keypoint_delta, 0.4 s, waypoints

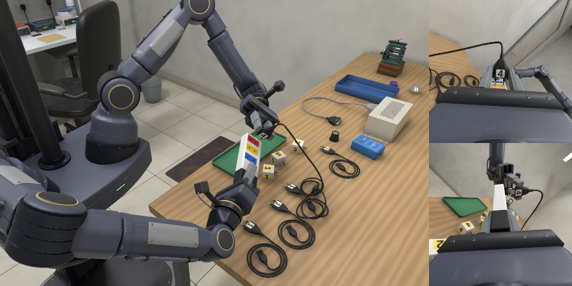R 78 529 612, 38 -7 92, 60 -74 -30, 28. L 126 459 689, 2 -3 -100, -78 -63 0, 34. Camera 701, -1 58 81, 100 1 0

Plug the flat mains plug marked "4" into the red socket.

R499500500518479491485520508 L491513504533515500479473500
